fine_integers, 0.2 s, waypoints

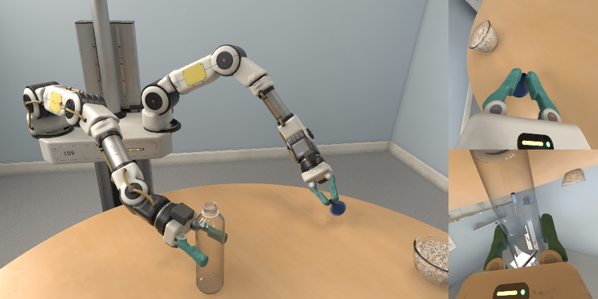R 653 274 102, 62 74 -26, -76 64 0, 56. L 486 608 70, 85 15 -50, -25 -73 -64, 7. Camera 1138 210 549, -89 16 -43, 17 99 2
65325,27395,10168,-7925,17008,6055,5637,48567,60821,6999,-22394,7656,-11996,668

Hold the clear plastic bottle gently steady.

65386,27381,10115,-7901,17052,6081,5600,48976,59938,6874,-18827,14134,-7891,445
